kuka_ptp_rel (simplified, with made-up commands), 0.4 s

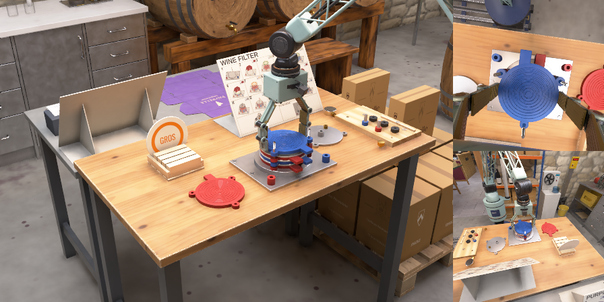R joints -24 35 98 0 47 25, 743 321 74, 0 -1 -100, 1 100 -1, 155. Torso joints 40. Camera -432 1355 899, 72 -49 -48, -57 -82 -2

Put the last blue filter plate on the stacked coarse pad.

PTP_REL {A1 0.01, A2 0.44, A3 0.23, A4 0.00, A5 -0.66, A6 -0.01}
GRIP(139.8)
